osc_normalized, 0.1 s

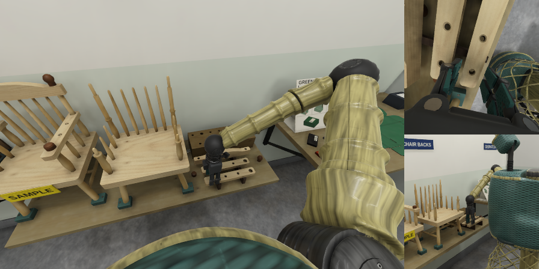R 493 -253 94, -1 0 -100, -99 17 1, 52. Base. Head -24 43. Camera 127 -34 780, 67 -29 -68, -40 -92 0

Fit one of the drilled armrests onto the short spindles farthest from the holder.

[-0.001, 0.000, -0.041, 0.000, 0.000, 0.000, 0.08, 0.000, 0.000, 0.000, 0.000, 0.000]
